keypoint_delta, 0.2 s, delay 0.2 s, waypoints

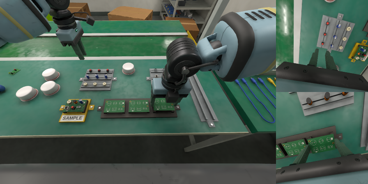R 103 357 203, 0 100 0, 100 0 2, 81. L -258 286 418, 0 100 0, 1 0 -100, 23. Base. Head 0 54. Camera 400, 0 81 58, 100 0 0

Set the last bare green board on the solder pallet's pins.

R501504501504501499495501498 L499500500502500500502500500 B500500500
